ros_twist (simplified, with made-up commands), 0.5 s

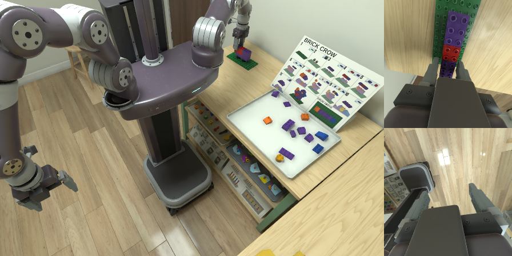R 237 -498 237, 0 0 -100, 0 -100 0, 94. L -218 648 82, 0 0 -100, 10 -99 0, 43. Base. Camera 654 -273 866, -51 32 -80, 55 83 -2

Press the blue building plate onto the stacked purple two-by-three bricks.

right_twist: {linear: {x: 0.000, y: 0.000, z: 0.000}, angular: {x: 0.00, y: 0.00, z: 0.00}}
right_gripper: {position: 0.094}
left_twist: {linear: {x: 0.125, y: -0.026, z: 0.071}, angular: {x: 0.01, y: -0.02, z: 0.00}}
left_gripper: {position: 0.060}
cmd_vel: {linear: {x: 0.000, y: 0.000}, angular: {z: 0.000}}
